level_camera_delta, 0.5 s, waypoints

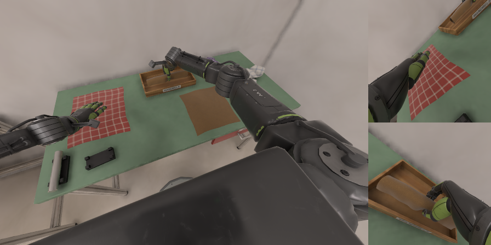R -102 498 650, -4 100 9, -34 -10 93, 28, tips 15 22 125, 24 64 126, 5 65 127, -10 43 56, -22 42 51. L -386 482 289, -4 99 13, 18 13 -97, 30, tips 55 -104 74, 27 -143 97, 4 -153 101, -18 -145 97, -40 -123 85. Base. Head -20 58. Camera 1428, 0 85 53, 100 0 0

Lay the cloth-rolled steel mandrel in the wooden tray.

R506524520501500500485t503537487i497481493m500482492r500500500l501499500 L500500500t500500500i500500500m500499499r500500500l500500501 B500500500 E500500
